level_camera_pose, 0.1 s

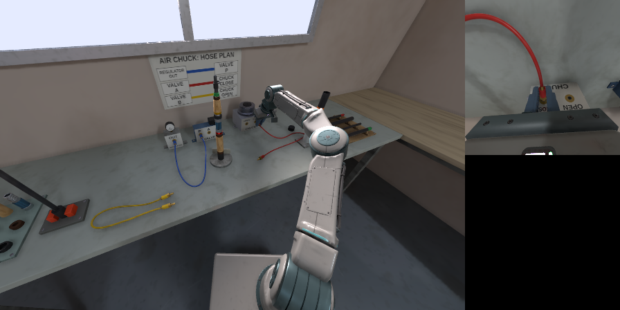R 154 482 782, -16 92 36, -92 0 -40, 13. Base. Camera 540, 0 68 73, 100 0 0
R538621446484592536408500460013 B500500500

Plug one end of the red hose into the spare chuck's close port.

R537621449484591538408500460000
